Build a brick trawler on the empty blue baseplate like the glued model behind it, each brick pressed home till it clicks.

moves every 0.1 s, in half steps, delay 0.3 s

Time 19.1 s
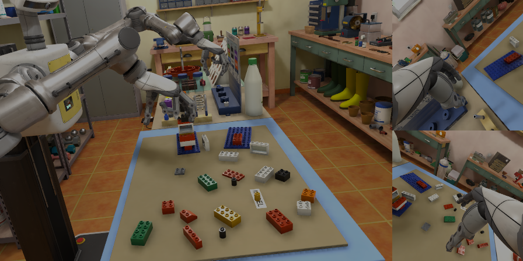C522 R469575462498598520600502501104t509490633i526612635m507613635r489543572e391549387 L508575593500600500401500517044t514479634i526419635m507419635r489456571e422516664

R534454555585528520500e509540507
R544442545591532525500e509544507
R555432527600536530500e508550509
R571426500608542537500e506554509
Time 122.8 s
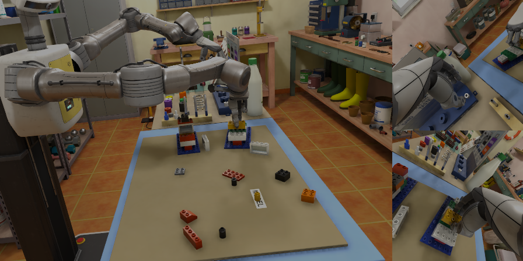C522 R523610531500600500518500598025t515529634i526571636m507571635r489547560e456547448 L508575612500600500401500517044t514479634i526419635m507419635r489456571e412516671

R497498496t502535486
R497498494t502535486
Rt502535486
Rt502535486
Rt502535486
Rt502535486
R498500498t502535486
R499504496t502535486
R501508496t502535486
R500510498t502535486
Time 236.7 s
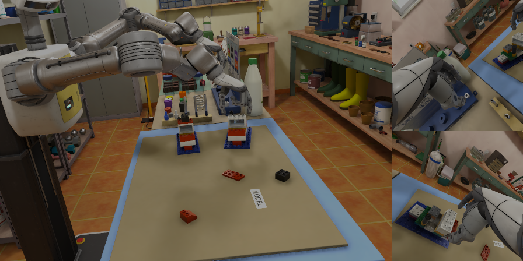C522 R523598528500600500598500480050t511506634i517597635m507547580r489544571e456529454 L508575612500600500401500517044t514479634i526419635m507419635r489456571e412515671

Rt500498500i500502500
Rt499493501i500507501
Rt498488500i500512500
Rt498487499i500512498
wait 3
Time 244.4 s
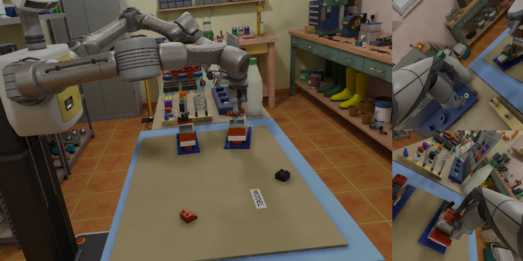C522 R523599530500600500519500598013t516530623i518571624m507548570r489546562e455532449 L508575612500600500401500517044t514479634i526419635m507419635r489456571e412515671

Rt501520492r500500499
Rt501520493
Rt501520493
Rt501520493
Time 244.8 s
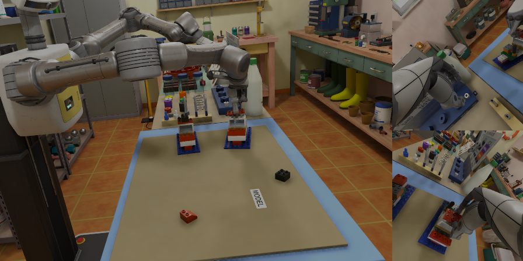C522 R523599531500600500519500598013t516530623i519571624m507549568r489547561e455532450 L508575612500600500401500517044t514479634i526419635m507419635r489456571e412515671

R497498496t501520493
Rt501520493
R497498496t501520493
Rt501520493
Rt501520493
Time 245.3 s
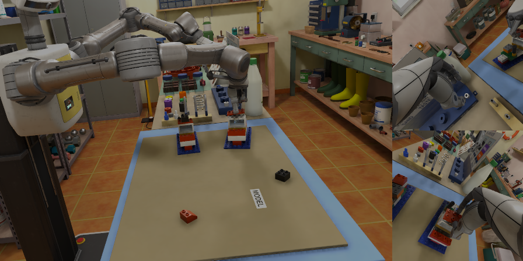C522 R523599530500600500519500598013t516530623i519571624m507549568r489546560e455532449 L508575612500600500401500517044t514479634i526419635m507419635r489456571e412515671

Rt502520493
R498500498500502500500t502520493
R501504496500508500500t502520493
R501508496500508500500t502520493
R499510496t502520493
R498508498t502520493
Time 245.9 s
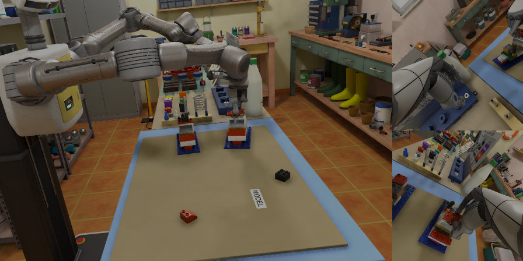C522 R523599530500600500519500598013t516530623i519571624m507549568r489546560e455532449 L508575612500600500401500517044t514479634i526419635m507419635r489456571e412515671

Rt502520493
Rt502520492
Rt502520492
Rt502520492
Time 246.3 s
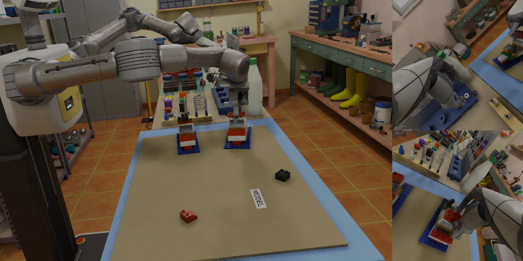C522 R523602530500600500523500597013t516531623i519571624m507549568r489546560e455532449 L508575612500600500401500517044t514479634i526419635m507419635r489456571e412515671

Rt502520493
Rt502520493
R498504498t503528488i505473484
R496512499t503530487i505471483
R495520497t503531486
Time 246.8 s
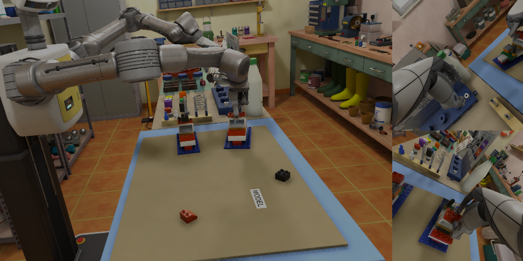C522 R523602530500600500523500597013t516531623i519571624m507549568r489546560e455532449 L508575612500600500401500517044t514479634i526419635m507419635r489456571e412515671

R497526496500502500500t504531486i506471483
R498530498t503531487
R497532496t503531487
R497530496t504532487
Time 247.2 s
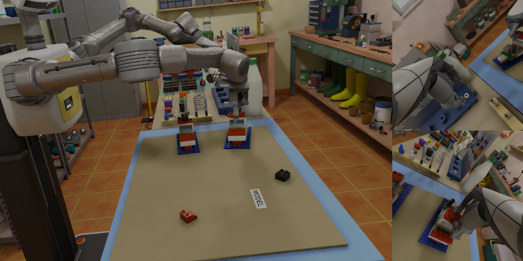C522 R523602530500600500523500597013t516530622i519571624m507549568r489546560e455533449 L507574612500600500401500517044t514479634i526419635m507419635r489456571e412515671

Rt504532487
R497522494t504532487
R497512494t504532487
R497506494t504532487
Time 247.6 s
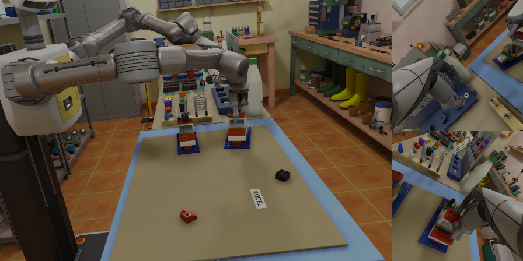C522 R523603530501600500523499597014t516529622i518570623m507549568r489546560e455534449 L507574612500600500401500517044t514479634i526419635m507419635r489456571e412515671

Rt504532487
Rt504532487
R497506496t504532487
Rt504532486
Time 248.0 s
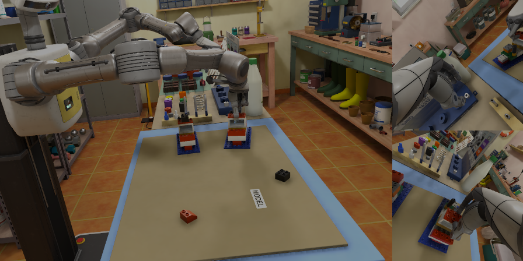C522 R523603530500600500523500597014t516529622i518570623m507549568r489546560e455534449 L508575612500600500401500517044t514479634i526419635m507419635r489456571e412516671

Rt502517495i503484494
R497504496t500500499i500499500
R497496496t500499500i500501500
R497482496e501492506
R497470496t500498500i500502500e499482506
R496464499t499497500i499504500m500499503r500499503
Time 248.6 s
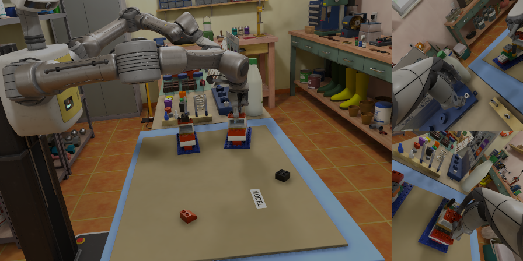C522 R523603530500600500524500597014t516529623i518570623m507549568r489546560e455533449 L508575612500600500401500517044t514479634i526419635m507419635r489456571e412515671

R496472499t499494500i499507500m500499506r500498506
Rt499493500i499508500m500500506r500497507
R498496498t499495500m500500507r500498507
Rm500499506
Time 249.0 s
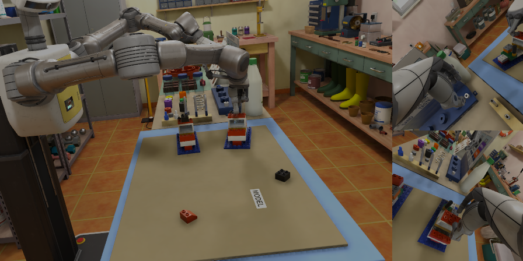C522 R524598530500600500524500597017t516527622i518572623m507548569r489546561e454530449 L508575612500600500401500517044t514479634i526419635m507419635r489456571e412516671

Rr500500503
Rt500499501i500502502m500500503
Rt499495506i501509508m499501513
Rt496484511i502520512m498513536
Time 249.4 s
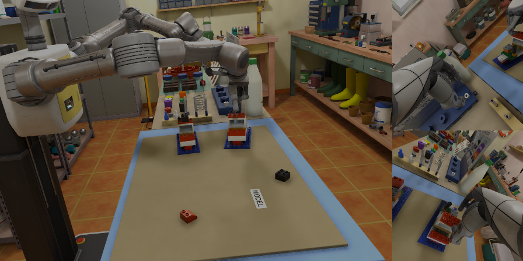C522 R523596530500600500524500597026t515521622i517580623m507547578r489543570e454529448 L508575612500600500401500517044t514479634i526419635m507419635r489456571e412516671

Rt495475510i505526509m499545551
Rt496477504i506520503m501560540
Ri507508500m502548518
Rt499493498i504503499m501526502
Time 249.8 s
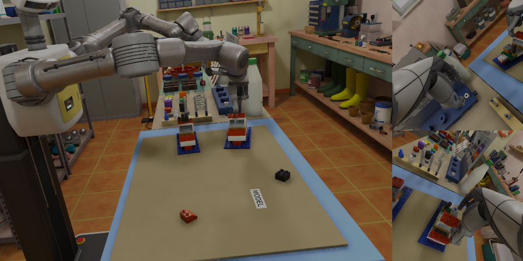C522 R523596530500600500524500597039t513515629i517591632m506548596r489543571e454529448 L508575612500600500401500517044t514479634i526419635m507419635r489456571e412516671

hold
hold
R505496479500504500500t501506501i500496501m500495500
R511492456500510500500t502510501i500492501m500491500
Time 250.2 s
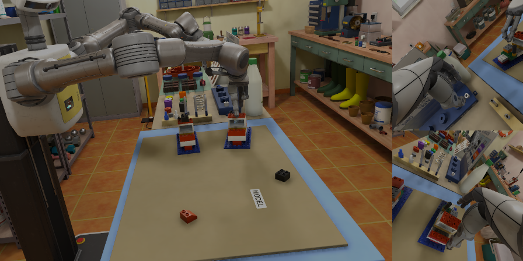C522 R523596530500600500524500597101t509492633i525611635m507608636r489543571e454529449 L508575612500600500401500517044t514479634i526419635m507419635r489456571e412516671

R520490428500516500500t502512501i500489501m500489500
R527492408500520500500t502511500i500490500m500489500e486502464
R530506402500520500500t502510500i500490499m500489500e486506466
R529522404500520500500t502510500i500491499m500489500e489516469
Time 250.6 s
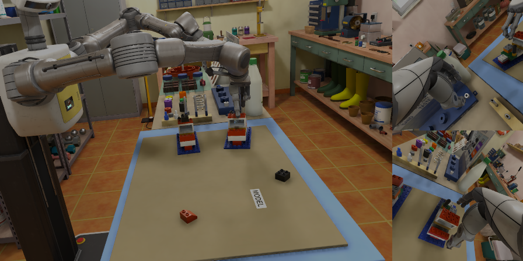C522 R525596525500600500527500596095t510496634i525608636m507607635r489543571e453529446 L508575612500600500401500517044t514479634i526419635m507419635r489456571e412516671

R529530406500520500500t502511500i500490500m500489500e489522473
R529532408500520500500t502510500i500490500m500490500e490524477
R529534406500522498500t500503500i500495500m500495500
R527534406498522498500t500502500i500495500m500497500
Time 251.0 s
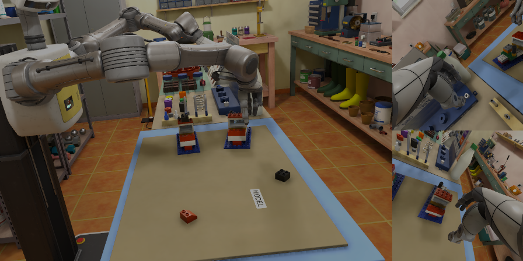C522 R532597505500600500541500591068t512509634i525594635m506593635r489543571e449530437 L508575612500600500401500517044t514479634i526419635m507419635r489456571e412515671

R527532408498520500500t500502500i500498500m500498500
R528532410500520500500t501513498i500493499m500493498r500500498e501532496
R528534410500520498500t500501500i501499500m500499500r500500501e504530499
R526532413500520498500r500500501e505530503
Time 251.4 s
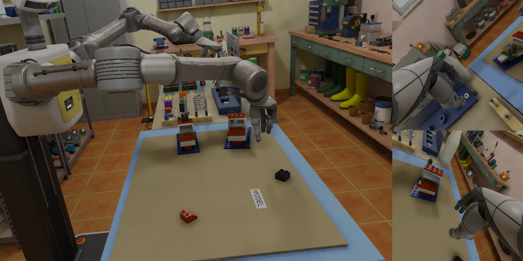C522 R539605484500600500556500583051t513517634i525585635m506584635r489543571e447535431 L508575612500600500401500517044t514479634i526419635m507419635r489456571e412515671

R519524432500516500500
R512516453498510500500i500501500
R506508475498506498500
hold
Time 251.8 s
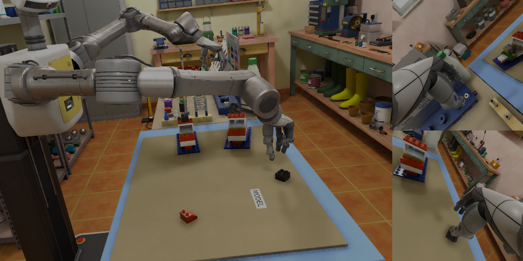C522 R545613464500600501568500574044t514521634i526582635m506581635r489543571e446540429 L508575612500600500401500517044t514479634i526419635m507419635r489456571e412516671

hold
hold
hold
hold
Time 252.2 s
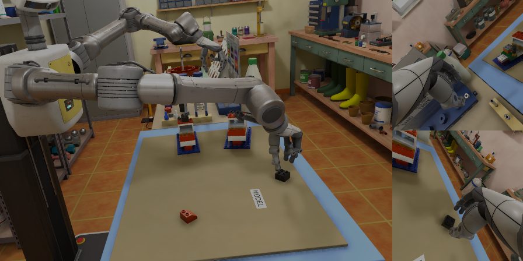C522 R547615458500600500571500570047t513519634i526583635m506582635r489543571e447543429 L508575612500600500401500517044t514479634i526419635m507419635r489456571e412516671

hold
hold
R497496505
hold
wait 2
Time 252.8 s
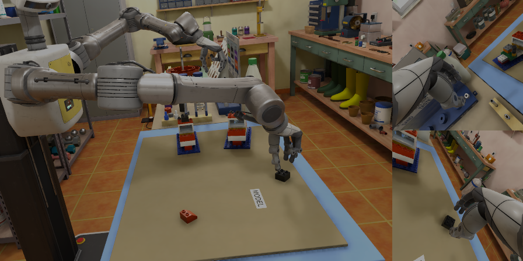C522 R547615458500600500571500570047t513519634i526583635m506582635r489543571e447543429 L508575612500600500401500517044t514479634i526419635m507419635r489456571e412516671

R496512501
R496524501
R496530501
R496530501
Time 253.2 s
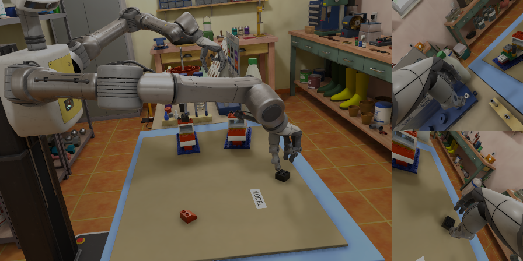C522 R547615458500600500571500570047t513519634i526583635m506582635r489543571e447543429 L508575612500600500401500517044t514479634i526419635m507419635r489456571e412516671

R496526501
R496520501
R496512499
hold
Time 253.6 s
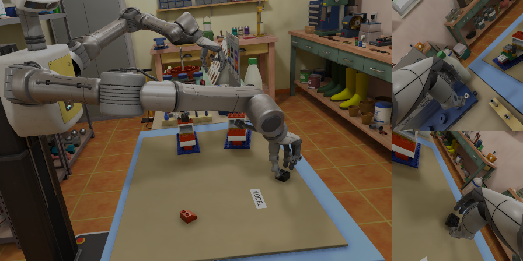C522 R547622458500600500571500570047t513519634i526583635m506582635r489543571e447547430 L508575612500600500401500517044t514479634i526419635m507419635r489456571e412516671

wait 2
R498498500t501504500i500497500m500496500
R498500500t501507500i500493500m500493500
Rt502510500i500490500m500490500
Rt502511500i500489500m500490500
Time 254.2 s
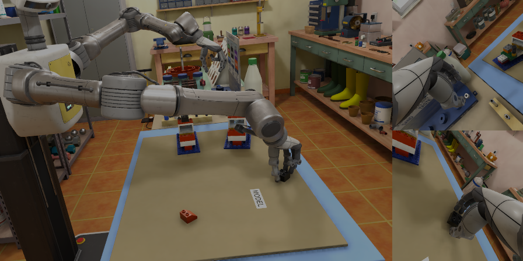C522 R547625458500600500571500570047t513519634i526583635m506582635r489543571e447549430 L508575612500600500401500517044t514479634i526419635m507419635r489456571e412516671

Rt502510500i500490500m500495500
Rt500499500i499500500m500499500
Rt501516495i498493497m500492496r500500498
R496494503t503532487i497485494m499484492r500500497
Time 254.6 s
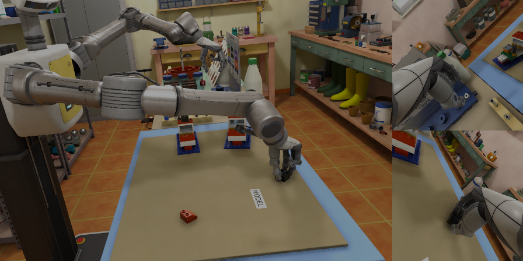C522 R547625458500600500571500570029t515528634i526573635m506573636r489543571e447549430 L508575612500600500401500517044t514479634i526419635m507419635r489456571e412516671

R495476507t505543480i497479492m499479490r500500497
R490458516500498500500t505541481r500500497e502474502
R482450537500492500500t505541481i498478492m500479490r500500497e502468502
R476450563500484500500t505541481r500500497e501472506
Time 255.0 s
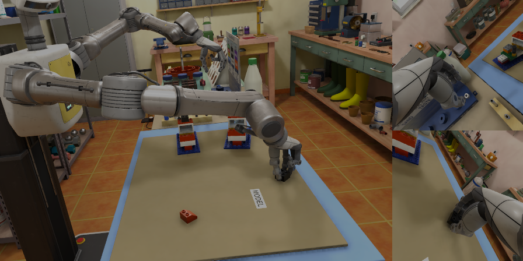C522 R547625458500600500571500570026t515529634i525572635m506571635r489543570e447549430 L508575612500600500401500517044t514479634i526419635m507419635r489456571e412516671

R470456578500480500500t504541481r500500497e506474511
R468458586500478500500t505541481i497479493r500501497e509472517
R466460591500478500500t505541481m498478491r500501497
R466460591500478500500t505541481r500501497
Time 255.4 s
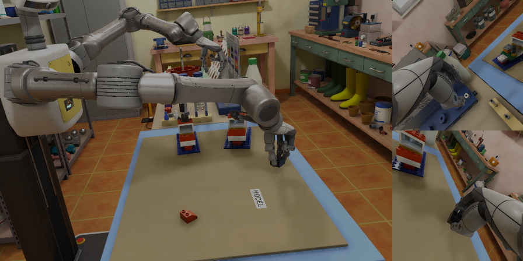C522 R544616467500600500567500574025t515530634i526571635m508571635r489543566e446542429 L508575611500600500401500517044t514479634i526419635m507419635r489456571e412515671

R464462589500478502500t505541481r500501498
R466460589502478502500t504541481m498478490e515484532
R466462591502478500500t504540482r500502499e518486536
R466460591500478500500t504540482e519488539
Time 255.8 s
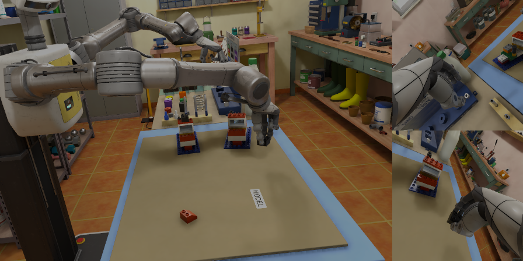C522 R538607486501600499553500585025t515530634i526572635m508572635r489544562e447535431 L508575612500600500401500517044t514479634i526419635m507419635r489456571e412515671

R466462589500478502500t504540482e517486544
R466464589500478502500t504540482
R466472589500478500500t504539482
R467482583502478500500t504539482
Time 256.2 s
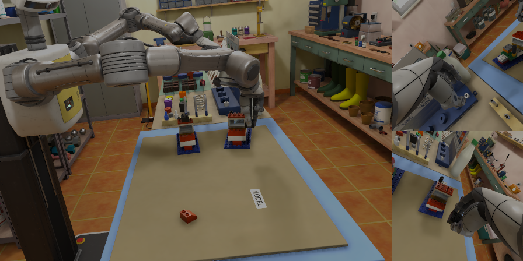C522 R531599506500600499538500592025t515530634i526571635m508572635r489546560e450530437 L508575612500600500401500517044t514479634i526419635m507419635r489456571e412516671

R476496561502484500500t504539482i497480493
R485510533500492500500t504539482
R494510511t504539482e507506517
R496504501502500500500t504540482i497479493
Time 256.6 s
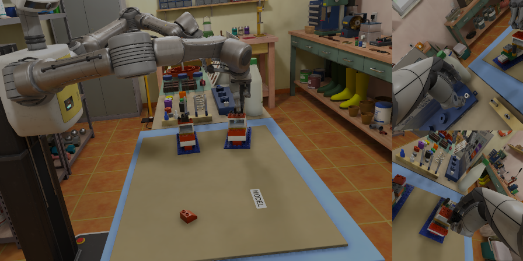C522 R524593526500600500522500598025t515530634i526571635m508572635r489547560e453529446 L508575612500600500401500517044t514479634i526419635m507419635r489456571e412515671

R498498498t504540482
Rt505540482
Rt504540482
Rt504539482
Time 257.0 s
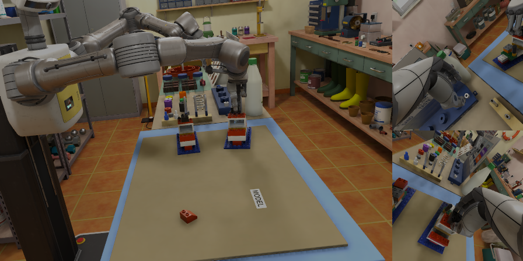C522 R523595531500600500519500598025t515530634i525572635m508572635r489547560e455529449 L508575612500600500401500517044t514479634i526419635m507419635r489456571e412515671

Rt504539483i498479493
Rt504539483
Rt504539483i497480493
Rt504539483
R497498496t504538483i497481493m497479490
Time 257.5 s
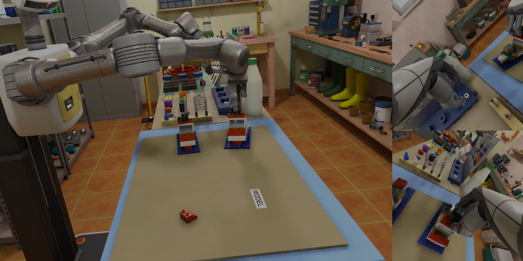C522 R523595531500600500519500598025t515530634i526571635m508572635r489547560e455529449 L508575612500600500401500517044t514479634i526419635m507419635r489456571e412515671

R497498494t504538483
Rt504538483
Rt505539482i497480493
Rt505541482i497479493
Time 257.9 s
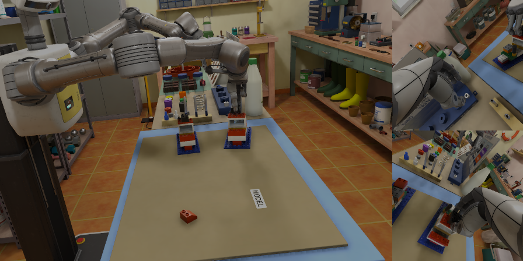C522 R523595530500600500519500598025t515530634i526571635m506571635r489547560e455529449 L508575612500600500401500517044t514479634i526419635m507419635r489456571e412515671

Rt505541481m500478490
R498502498t505541481
R500506498500498500500t504540481
R502510498t504540482
R500512498500498500500t504540482m499479490
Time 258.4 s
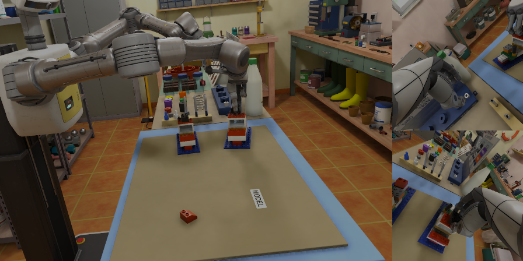C522 R523595530500600500519500598025t515530634i526572635m506571635r489547560e454529449 L508575612500600500401500517044t514479634i526419635m507419635r489456571e412515671

R498508498t504540482
Rt504539483i497480493m499479491
Rt504539483
Rt504539483
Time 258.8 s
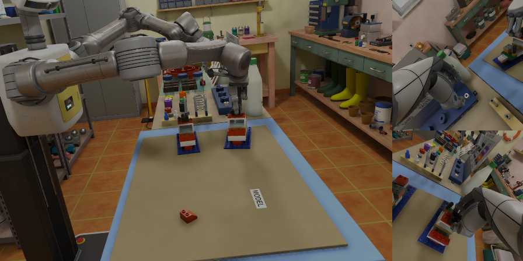C522 R523597530500600500517500599025t515530634i526571635m506571635r489547560e455531449 L508575612500600500401500517044t514479634i526419635m507419635r489456571e412515671

Rt504539483
Rt504539483
Rt504540483
R498504498t504539483
R498510498t503539483
R497514496t503539483
R497518496t503540483
R498518498t503540482
R497518496t503540482i497479493
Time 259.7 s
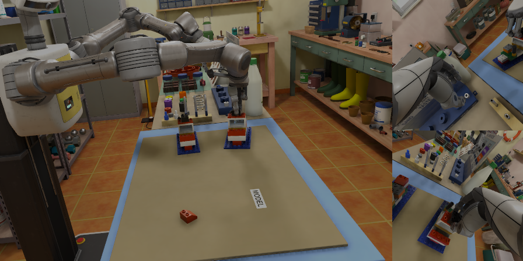C522 R523598530500600500517500599025t515530634i526571635m505571635r489547560e455532449 L508575612500600500401500517044t514479634i526419635m507419635r489456571e412515671

Rt503540482
Rt505541481i497479492m500479490
R497514496t505541481
R497508496t505541481
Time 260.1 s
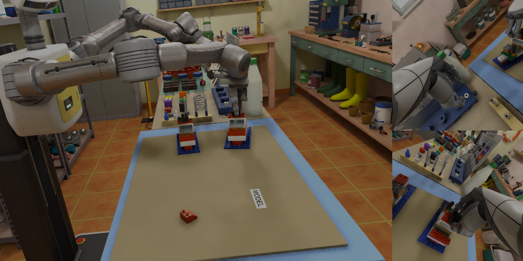C522 R523598530501600500517500599025t515530634i525571635m505571635r489547560e455533449 L507574612500600500401500517044t514479634i526419635m507419635r489456571e412515671

R497504496t505541481
Rt505541481
Rt505541481
Rt505542481
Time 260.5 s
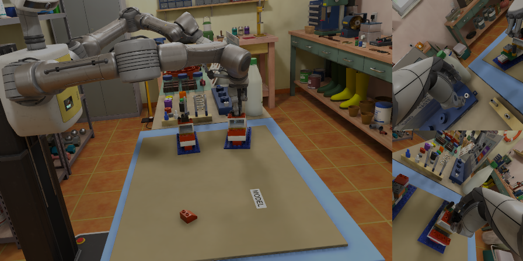C522 R523598530500600500517500599025t515530634i525571635m505571635r489547560e455533450 L508575612500600500401500517044t514479634i526419635m507419635r489456571e412516671

Rt505541481
R497504496t502522493i499489497m501489496
R497502496t500499500i500499500m500499500
R497500496i500501500m499500500
Rm499500500
Rt500501500i500501500m500501500
Rt500500499i500501500
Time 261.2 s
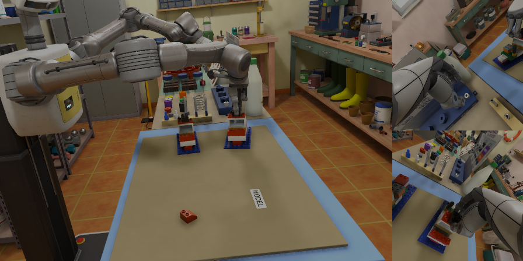C522 R523598530500600500517500599027t515529634i525572635m506572635r489547560e455532449 L508575612500600500401500517044t514479634i526419635m507419635r489456571e412515671

Rt499496500i500505500m500505500
Rt499491500i500510500m501509500r500498505
R498488498t499491500i500510500m501511499r500497507
R496470499t499495500i501505500m501505500r500497507e501486508
R489460482500496500500i501500500r500499506e493478493
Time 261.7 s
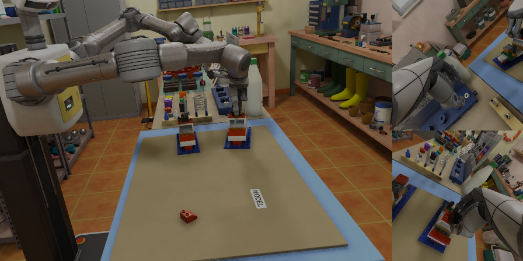C522 R523598530500600500517500599032t515527633i525575635m505574635r489547560e455532449 L508575612500600500401500517044t514479634i526419635m507419635r489456571e412515671

R477458449500490500500
R466472420500484500500
R460496405500480500500r500500501
R459514399500480502500e471518436
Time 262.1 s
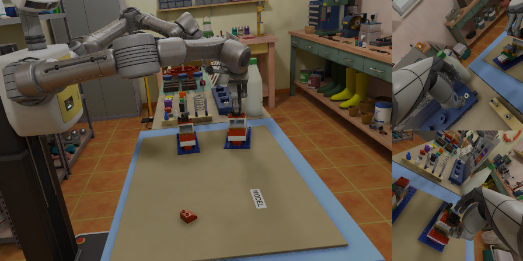C522 R522594528500600500516500599049t513518634i526584635m506583635r489543569e454529448 L508575612500600500401500517044t514479634i526419635m507419635r489456571e412515671

R459522399500480502500e467516439
R457526402500478500500e468520442
R457526402500478502500e467524447
R457526402498480502500e468520453
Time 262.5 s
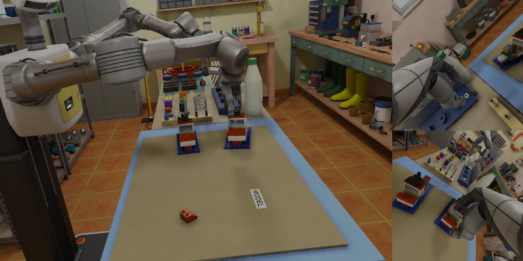C522 R515592509500600500503500600048t513518634i526583635m506583635r489543571e447529433 L508575612500600500401500517044t514479634i526419635m507419635r489456571e412515671

R457526400498480502500e466518455
R457526400498478502500e467520459
R459526401500478500500e467516463
R457526402500480502500e468510467
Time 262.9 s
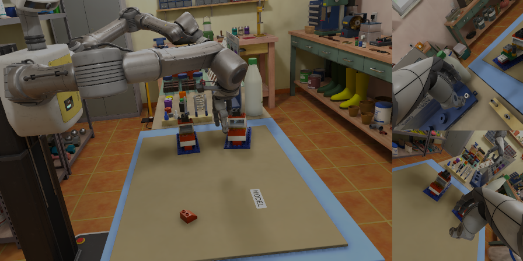C522 R506597488501600500487500599048t513518634i526583635m506583635r489543571e438533419 L508575612500600500401500517044t514479634i526419635m507419635r489456571e412515671

R457526402498480502500
R457526402498478500500
R457526402498478500500
R459526401498480502500
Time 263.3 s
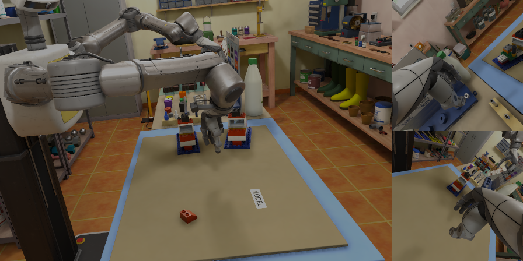C522 R497603466501600501471499596048t513518634i526583635m506583635r489543571e429535409 L508575611500600500401500517044t514479634i526419635m507419635r489456571e412515671

R459526401498480502500e479508483
R457526402498480500500e479506483
R458526404498480500500e481510485
R463522415498482500500e488510490
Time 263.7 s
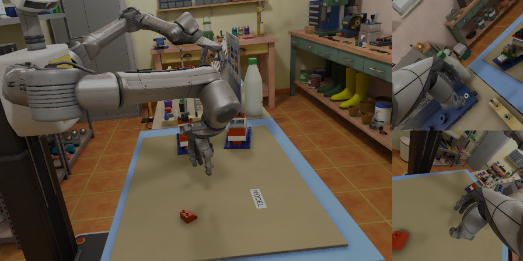C522 R488609445500600501457500590048t513519634i526583635m506583635r489543571e421537402 L508575611500600500401500517044t514479634i526419635m507419635r489456571e412515671

R471516436498486500500
R481510461498490502500
R491502485
hold
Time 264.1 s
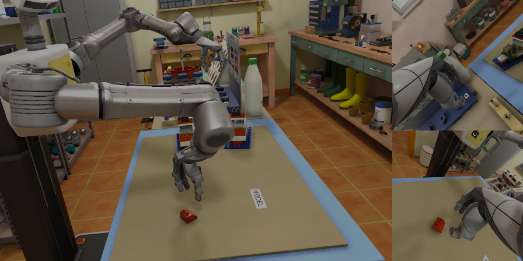C522 R480614424501600501444500583048t513519634i526583635m506583635r489543571e415538398 L508574611500600500401500517044t514479634i526419635m507419635r489456571e412516671

R498498502
hold
hold
hold
